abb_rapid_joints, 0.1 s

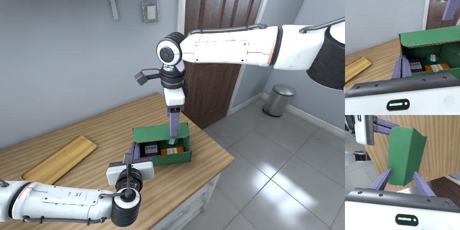R joints 105 14 -107 76 104 -79 -32, 535 -52 984, 7 0 -100, 100 3 7, 80. L joints 61 28 -108 113 -15 -91 108, 528 90 885, 94 3 -35, 4 -100 2, 3. Torso joints 385. Base. Camera 153 -10 1361, 74 -9 -66, -12 -99 0
T_ROB_R: MoveAbsJ [104.9,13.9,-106.7,76.1,104.1,-79.1,-32.2], vmax, fine, tool0;
T_ROB_R: g_MoveTo 80.2;
T_ROB_L: MoveAbsJ [61.5,27.6,-107.6,113.4,-15.2,-90.9,108.1], vmax, fine, tool0;
T_ROB_L: g_MoveTo 2.5;
Set_torso [384.6];
Set_base [0.0,0.0,0.0];

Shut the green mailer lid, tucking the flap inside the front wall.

T_ROB_L: MoveAbsJ [61.4,27.7,-107.7,113.5,-15.4,-91.0,108.2], vmax, fine, tool0;
T_ROB_L: g_MoveTo 0.0;
Set_base [0.0,0.1,0.0];
